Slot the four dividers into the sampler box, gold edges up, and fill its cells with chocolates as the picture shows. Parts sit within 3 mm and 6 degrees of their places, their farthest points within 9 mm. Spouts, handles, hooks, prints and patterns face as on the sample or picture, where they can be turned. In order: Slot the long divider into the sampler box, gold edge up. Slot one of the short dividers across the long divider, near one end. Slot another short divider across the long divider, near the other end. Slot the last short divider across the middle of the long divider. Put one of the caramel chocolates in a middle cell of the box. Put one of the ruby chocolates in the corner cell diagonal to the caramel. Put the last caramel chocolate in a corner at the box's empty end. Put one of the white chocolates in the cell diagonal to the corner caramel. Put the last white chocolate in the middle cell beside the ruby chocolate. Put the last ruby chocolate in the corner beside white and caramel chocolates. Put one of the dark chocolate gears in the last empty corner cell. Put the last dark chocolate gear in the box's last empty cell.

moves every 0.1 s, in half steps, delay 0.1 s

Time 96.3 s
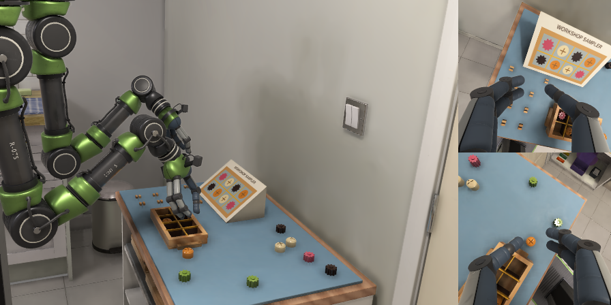C519 R481638534535586464451484414036t500473645i512526646m488526646e392631497 L468628634542589514559485421032t500525645i512476646m488476647e375631602

R498554498e502556500 L498554500e498556500
R498554500e502556502 L498554498e500556500
R498554500e502556502 L498554498e500556500
R498552500e502556502 L498552498e500556500
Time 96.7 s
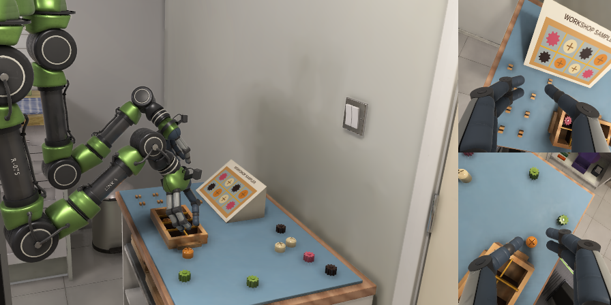C519 R481647534535586464451484414036t500473645i512526646m488526646e392640497 L468637634542589514559485421032t500525645i512476646m488476647e375640602

R498548498e504556502 L498548500e502556502
R498542498e508554504 L498540500e508556504
R498532498e506544504 L498532500e506546504
R498522500e506530504 L498522498e504532502
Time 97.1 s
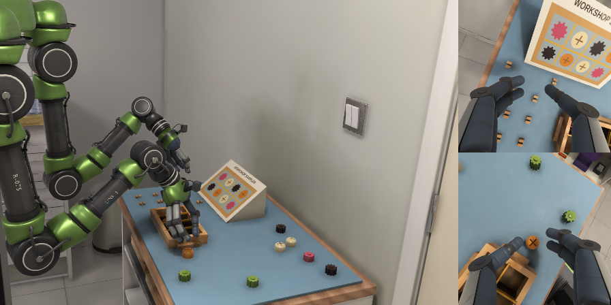C519 R481655534535586464451484414036t500473645i512526646m488526646e392649497 L468645634542589514559485421032t500525645i512476646m488476647e376649602

hold
hold
R498502498
hold
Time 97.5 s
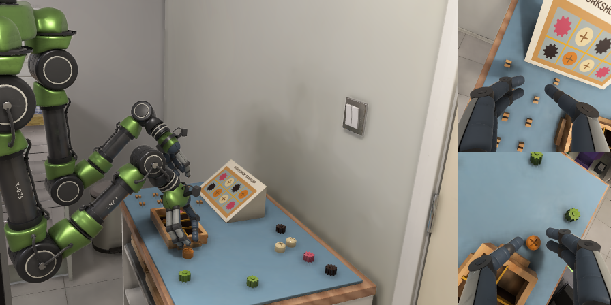C519 R481657534535586464451484414036t500473645i512526646m488526646e393653498 L468648633542589515559485421032t500525645i512476646m488476647e376653603

hold
R498516498 L500500500
R498532498500498502500
R498540498
R498538500t500504500i500496500m500496500
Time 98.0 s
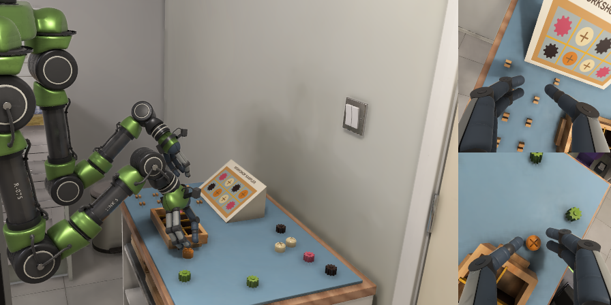C519 R481659534535587464451484414036t500473645i512526646m488526646e392653497 L468648634542589514559485421032t500525645i512476646m488476647e376653603

R498528500
R498516500t500504500i500496500m500496500
Rt500504500i500496500m500496500
Rt500501500i500500501m500500501
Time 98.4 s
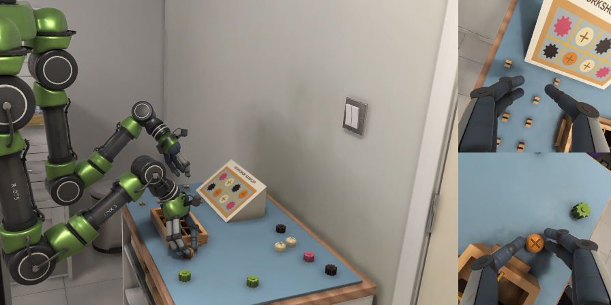C519 R481664534534587464452483414029t500477645i512523646m488523646e390653496 L468648634542589514559485421032t500525645i512476646m488476647e376653603

Rt500504499i500497499m500497499
Rt500510497i500493498m500492498
Rt500514494i500489496m500488496
Rt500512495
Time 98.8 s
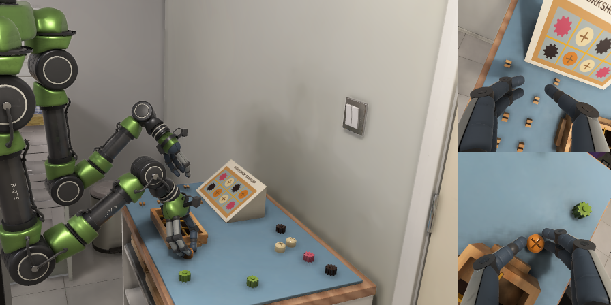C519 R481665534534587464452483414023t500480645i512519646m488522646e390653495 L468648634542589514559485421032t500525645i512476646m488476647e376653603

R498490500i500494499m500486496
R498472502500498500500t500508498
R502452516500496500500i500498500m500485495
R503440538500490500500m500486496
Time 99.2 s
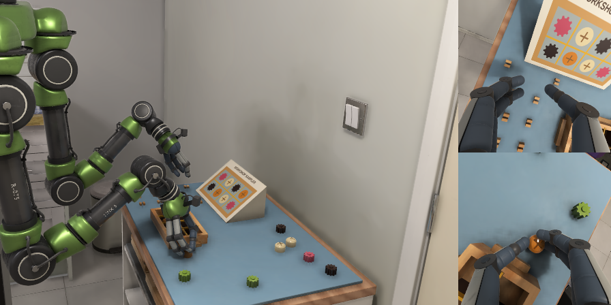C519 R481664534534587464452483414015t500484643i512511644m488521647e390653496 L468648634542589514559485421032t500525645i512476646m488476647e376653603

R507444564498488500500t500507498i500499500m500489497
R506456582498486502500t500505499i500501500m500491497
R506474586498486502500t500503500i500502501m500492498
R506488580498488502500t500502500i500503501m500493498
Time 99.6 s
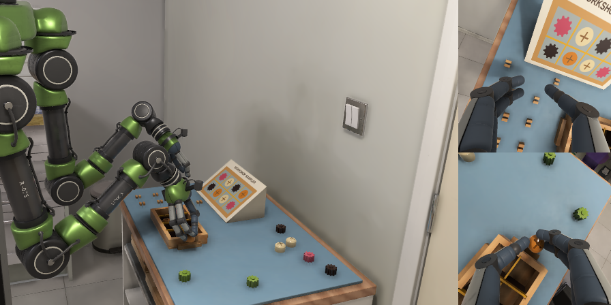C519 R482655542536587465457483411015t500484644i512511644m488521647e397652502 L468648634542589514559485421032t500525645i512476646m488476647e376653603

R505500566498488502500t500501500i500504501m500495498
R503508550500490502500t500500501i500504501m500496499
R501510532500492502500i500504501
R500506518t500500499m500497500
